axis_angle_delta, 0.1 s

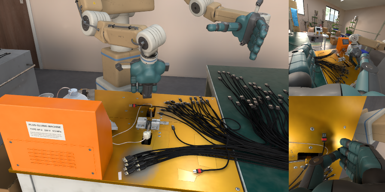R 479 -187 829, -37 19 -91, -79 46 41, 0, tips 0 0 174, 43 21 184, 14 21 184, -14 21 184, -43 21 184. L 662 94 1052, 18 -98 -7, -96 -19 20, 156, tips 0 97 180, 43 -93 183, 14 -93 183, -14 -93 183, -43 -93 183. Camera 1154 -707 1240, -71 54 -45, 61 80 1

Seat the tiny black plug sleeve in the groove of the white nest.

right position: 2.1 -0.9 1.3; rotation: -0.26 -0.08 -0.96 6.7; thumb: 0.0 0.7 -0.5; index: 0.0 -0.4 -0.1; middle: 0.0 -0.4 -0.1; ring: 0.0 -0.4 -0.1; little: 0.0 -0.4 -0.1
left position: 0.0 0.0 0.0; rotation: 0.51 -0.82 0.26 0.1
